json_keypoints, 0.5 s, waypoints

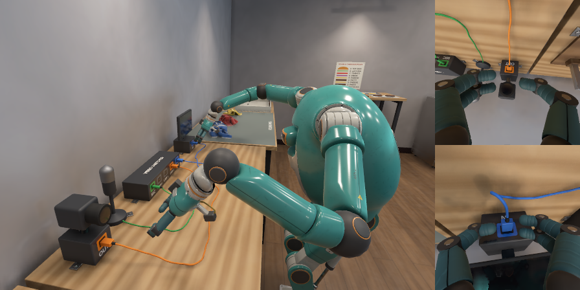R 646 -297 57, 46 14 -88, -9 99 12, 34, tips 0 -26 129, 12 25 131, -12 25 131. L 504 539 147, 67 -9 -73, 5 100 -7, 35, tips 0 26 129, 12 -25 130, -12 -26 131. Base. Camera 269 982 518, 19 -92 -34, -98 -20 0
{"right": {"points": [591.0, -314.5, 161.8, 648.4, -324.0, 53.4, 643.6, -270.2, 59.8], "thumb": [0.0, -26.1, 129.3], "index": [11.5, 25.4, 130.5], "middle": [-11.5, 25.4, 130.9]}, "left": {"points": [423.0, 549.7, 234.9, 505.3, 566.3, 144.9, 502.5, 511.8, 148.9], "thumb": [0.0, 26.5, 129.5], "index": [11.5, -25.0, 130.4], "middle": [-11.5, -25.5, 130.8]}, "base": [0.0, 0.0, 0.000]}

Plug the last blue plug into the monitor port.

{"right": {"points": [493.9, -312.1, 212.5, 566.7, -320.4, 113.6, 560.6, -266.5, 119.6], "thumb": [0.0, -26.5, 129.5], "index": [11.5, 25.6, 130.8], "middle": [-11.5, 25.6, 130.6]}, "left": {"points": [422.7, 550.2, 235.7, 505.1, 566.9, 145.7, 502.2, 512.3, 149.7], "thumb": [0.0, 26.6, 129.3], "index": [11.5, -24.7, 130.3], "middle": [-11.5, -25.4, 130.9]}, "base": [0.1, 0.0, 0.000]}
